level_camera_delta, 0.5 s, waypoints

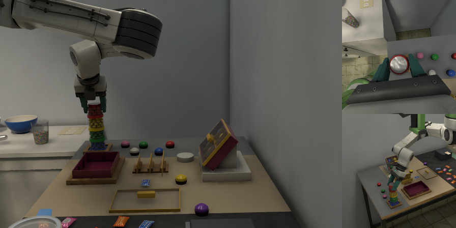R -265 252 1234, -3 83 55, 100 0 6, 51. Base. Camera 403, -1 22 97, 100 3 0

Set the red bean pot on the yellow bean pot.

R503502499499545500490
